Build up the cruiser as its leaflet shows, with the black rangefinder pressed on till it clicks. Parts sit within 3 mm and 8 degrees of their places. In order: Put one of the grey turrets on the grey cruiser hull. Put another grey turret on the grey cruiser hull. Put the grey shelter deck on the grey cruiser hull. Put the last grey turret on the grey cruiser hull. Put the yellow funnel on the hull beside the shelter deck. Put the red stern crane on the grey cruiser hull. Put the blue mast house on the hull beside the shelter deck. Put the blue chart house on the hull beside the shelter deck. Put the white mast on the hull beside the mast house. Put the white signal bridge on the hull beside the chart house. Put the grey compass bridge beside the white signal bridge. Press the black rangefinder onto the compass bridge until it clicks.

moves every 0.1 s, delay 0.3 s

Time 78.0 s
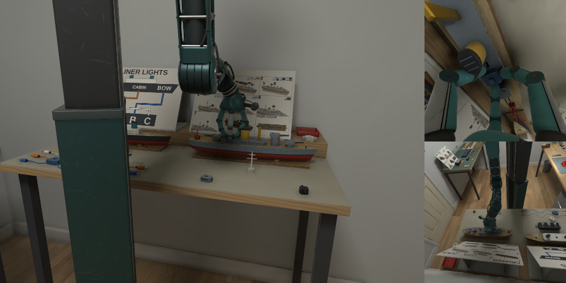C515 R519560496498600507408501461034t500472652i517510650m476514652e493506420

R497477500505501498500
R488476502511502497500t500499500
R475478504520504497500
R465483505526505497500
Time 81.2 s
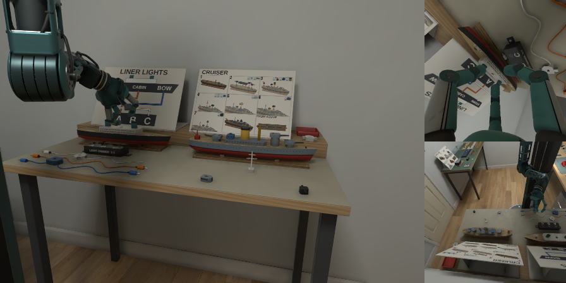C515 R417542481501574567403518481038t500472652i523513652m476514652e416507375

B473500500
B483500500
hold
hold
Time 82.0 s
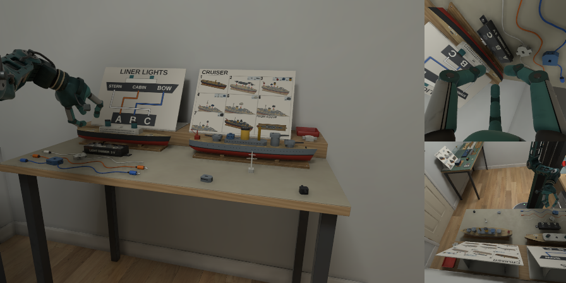C515 R398542475501574567403518482038t500472652i523513652m476514652e399507370

hold
hold
hold
R491504500498500503500t500497500i503502500m497502500
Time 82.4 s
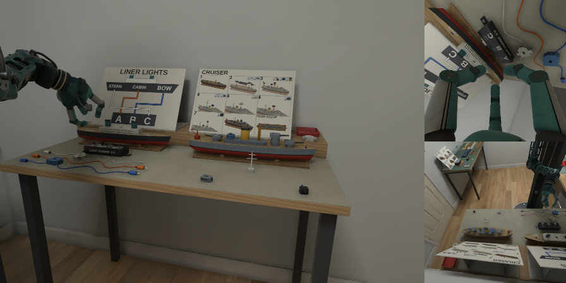C515 R398542475501574567403518481038t500472652i523513652m476514652e399507370

R479510499496500506500t500492500i508505500m492504500
R468521499491501507500t500488500i511506500m489506500
R462531499485502508500
R461538500477503506500
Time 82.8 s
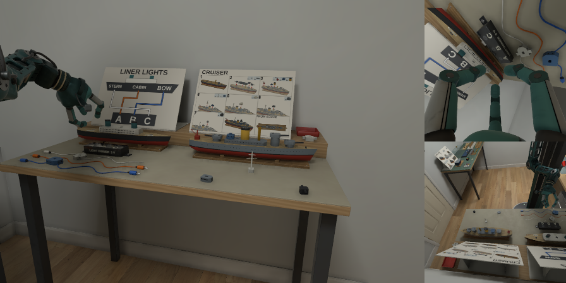C515 R395543475498575566403515481042t500470652i525514652m475515653e399507371

R463539501472503504500
R467534502471503501500
R473530501472504498500
R479526501476503496500
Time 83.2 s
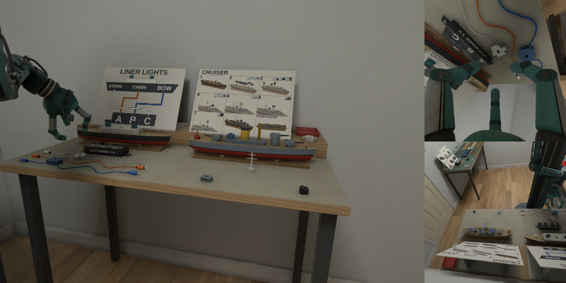C515 R379558474493589544401501483064t500460652i534520652m465520653e392506388

R486523500481502496500
R493517499487502497500
R498508499
hold
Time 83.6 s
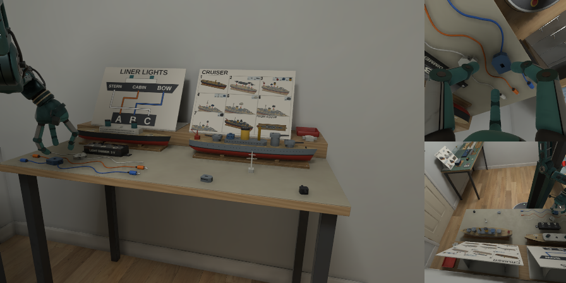C515 R368571473498600508401499488064t500460652i534520652m465520653e380498411

R501500499500500500500
hold
hold
R500503500
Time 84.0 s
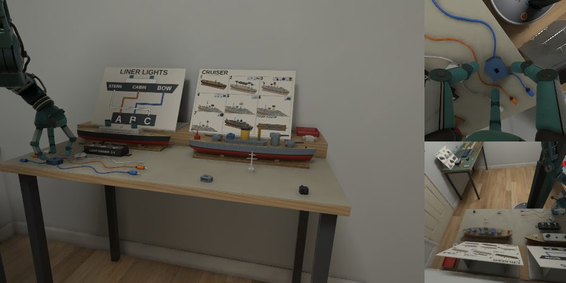C515 R367574473500600500401500490064t500460652i534520652m465520653e378496415

R501507500
R501508500
R500508500
R500508500
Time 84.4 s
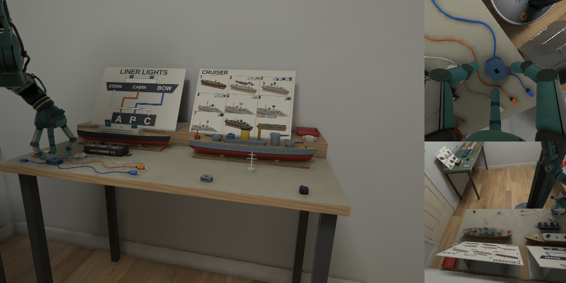C515 R367575473500600500401500490064t500460652i534520652m465520653e378495415

R500507500
hold
hold
hold
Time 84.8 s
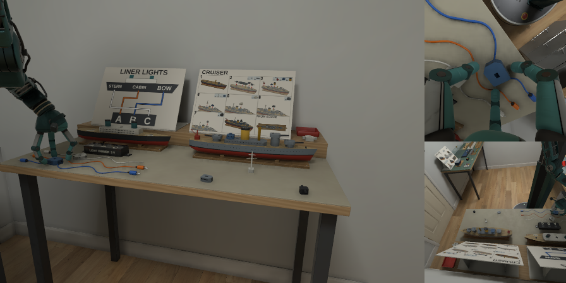C515 R367578473500600500401500490064t500460652i534520652m465520653e377494417

Rt500505500i496497500m505497500
Rt500511500i491495500m510494500
Rt500512500i490494500m511494500
Rt500512500i490494500m511494500
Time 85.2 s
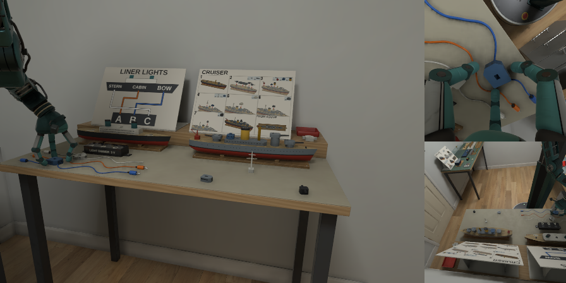C515 R367579473500600500401500490062t500461652i534519652m466520653e377494417

Rt500501500i499499500m502499500
Rt500504497i493496496m508496496
Rt500510495i486492493m514492493
Rt500514494i483490492m517490491
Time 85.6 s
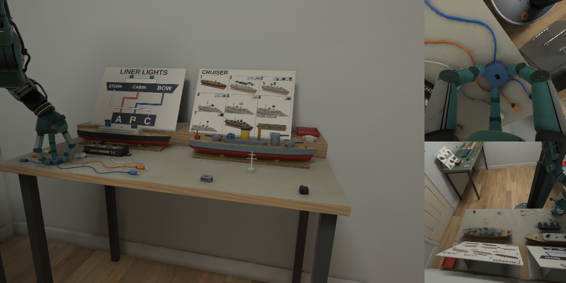C515 R367579473500600500401500490044t500471653i527515653m474515654e377494417

R500493501501499500500t500513495m516491492
R502481501505499501500m516491493
R508471501510499502500t500512496
R517466503515500503500
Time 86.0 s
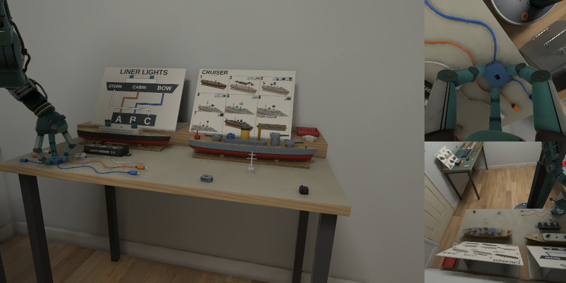C515 R367578473500600501401500489041t500471651i526515652m475514652e377495416

R523464506519500504500
R529461508524499503500
R535456511530499501500
R539454512531499499500
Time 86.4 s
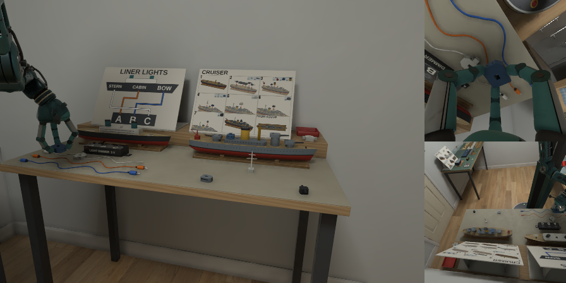C515 R373564475495598521401498488041t500471652i526515652m475514652e386503401

R542454514528500496500
R544456516521501493500
R544458517513502491500
R545461519507502490500
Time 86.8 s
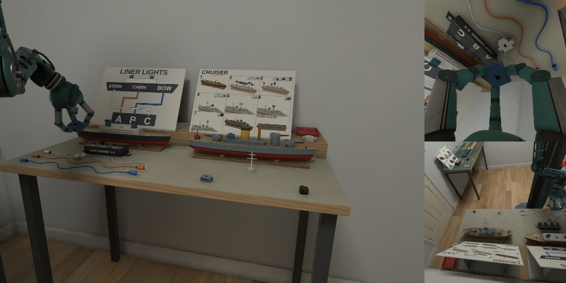C515 R389544482496581559401504487041t500471652i526515652m475514652e395507383

R547462520502502490500
R547468519500503491500
R545475518500503491500
R537484514501502492500
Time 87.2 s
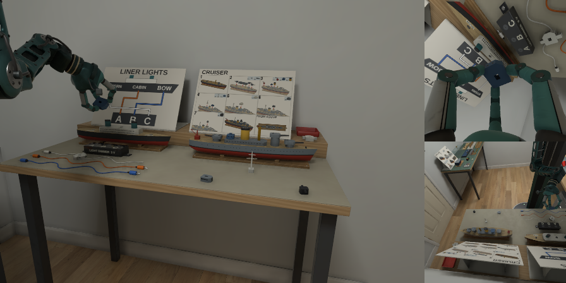C515 R409527490507573568402519490041t500471652i526515652m475514652e396507386

R527492510502501494500
R515497506
R505499502502500499500
R500500500501500499500i484490493
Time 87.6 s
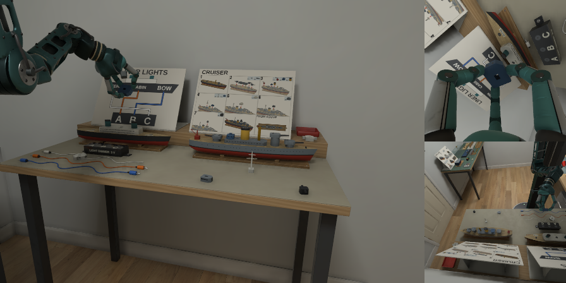C515 R426519496517571569405529493041t500471652i526515652m476514652e397505393

Ri484489493
R500500500i484489493
Ri485489493 B505500500
Ri485489493 B517500500
